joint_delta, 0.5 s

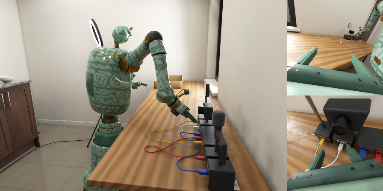R joints 9 123 -92 103 -82 -57 42, 215 -672 93, 69 -14 -71, -20 -98 0, 68. L joints -3 44 -6 119 139 -63 116, 381 154 116, 22 -97 -7, -97 -22 0, 110. Torso joints 261. Base. Camera -485 -1417 468, 48 85 -24, 87 -50 -3

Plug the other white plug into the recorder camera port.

R445506614525364499463500
